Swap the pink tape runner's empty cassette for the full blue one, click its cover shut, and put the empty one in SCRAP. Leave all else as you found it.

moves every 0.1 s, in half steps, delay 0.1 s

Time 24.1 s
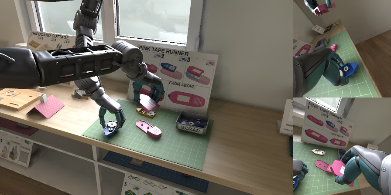C528 R502592422495600508576499565045t515514624i521574625m504574625r487573622e418532344 L466636441499599489402501519038t516481624i521428626m504427625r487428622e426549533

L516472504500540500500
L521474504500550500500r501503499
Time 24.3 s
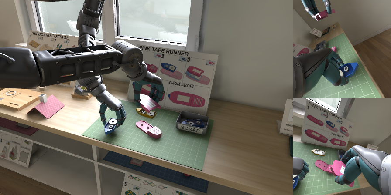C528 R502592422495600508576499565045t515514624i521574625m504574625r487573622e418532344 L467632441498599489404501529038t515481624i521429625m504428625r487428622e429549538

L527478507500560500500
L534482506500566500500
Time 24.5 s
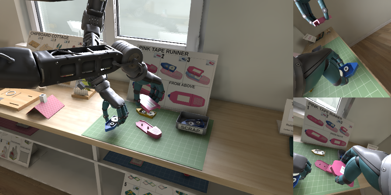C528 R501592422495600508576499565045t515514624i521574625m504574625r487573622e418532344 L469629442496599490411501546038t515481624i521429625m504428625r487429622e434549543

L541490506500568500500
L543498505500570500500
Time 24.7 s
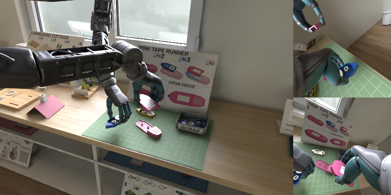C528 R502592422495600508576499565045t515514624i521574625m504574625r487573622e418532344 L472627442494599491425501566038t515481624i521429625m504428625r488428622e445551549

L545500508500570500500
L543500509501568502500
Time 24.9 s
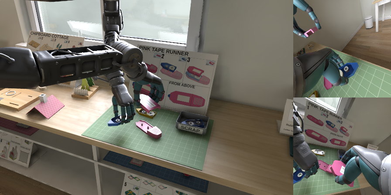C528 R502592422495600508576499565045t515514624i521574625m504574625r487573622e418532344 L476627443493600493445502583038t515481624i521429625m504428625r488428621e460551554

L543502509499568503500
L545502508499568503500
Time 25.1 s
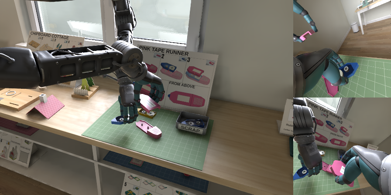C528 R502592423495600508576499565045t515514624i521574625m504574625r487573622e418532344 L481627444492600496468502595038t515481624i521429625m504428625r488428621e477549555

R500500500501498502500 L546500510501566502500e646446467
L542502508501564502500e631442455
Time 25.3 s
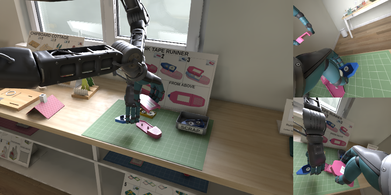C528 R502592422495600508576499565045t515514624i521574625m504574625r487573622e418532344 L485627445491600498493502600038t515481624i521429625m504428625r488428621e494544554

L539504507501562502500e615442443
L539506507501560502500
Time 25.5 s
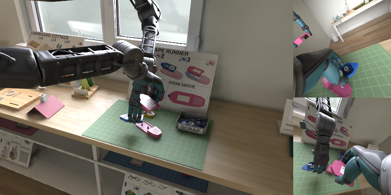C528 R502592423494599508576499565045t515514624i521574625m504574625r487573622e418532344 L489627446491600500517501598038t515481624i521429625m504428625r488428621e507538549

L535510505501558502500
Rt501524495i499487498r501496499 L530514503500554500500
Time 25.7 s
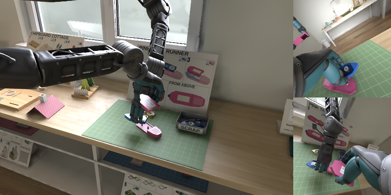C528 R502592423494599508576499565045t515514624i521574625m504574625r487573622e418532344 L493628447492600502539501592038t515481624i521429625m504428625r488428621e518532543

L523516503500548500500
L516514504501540502500
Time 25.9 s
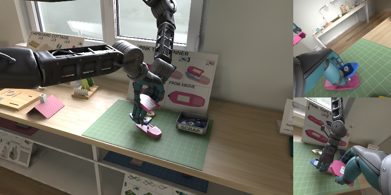C528 R502592422494599508576499565045t515514624i521574625m504574625r488573622e418532344 L497629447493600504557501582038t515481624i521429625m504428625r488428621e521530537

L513512502500530500500
L509512499500520500500
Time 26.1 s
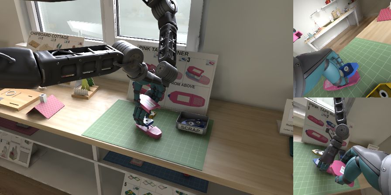C528 R501592422494599508576499565045t515514624i520574626m504574625r488573622e418532344 L499631448493600506569501573038t515481624i521429625m504428625r488428621e522531534

L503512501500510500500
L502506499500504500500
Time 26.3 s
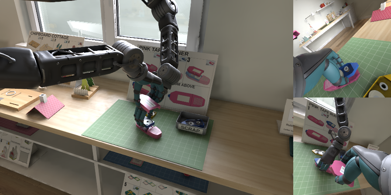C528 R501592422494599508576499565045t515514624i520574626m504574625r488573622e418532344 L500632448493600506574501567038t515481624i521429625m504428625r488428621e521532531

hold
hold
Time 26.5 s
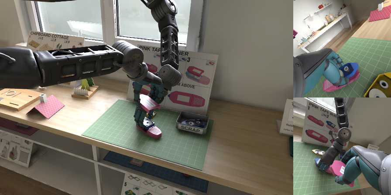C528 R501592422494599508576499565045t515514624i520574626m504574625r488573622e418532344 L500633448494600506576501565038t515481624i521429625m504428625r488428621e521532530

hold
Lt501485497i499510498
hold
